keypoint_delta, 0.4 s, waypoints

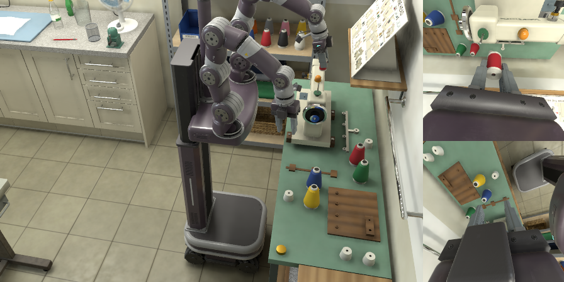R 239 1042 1206, 13 99 -7, -88 14 46, 46. L 444 993 1577, 26 96 -9, 36 -2 93, 29. Base. Camera 1418, -3 67 74, 100 4 0

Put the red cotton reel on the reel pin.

R500500500 L489501470483502464500500519 B500500500
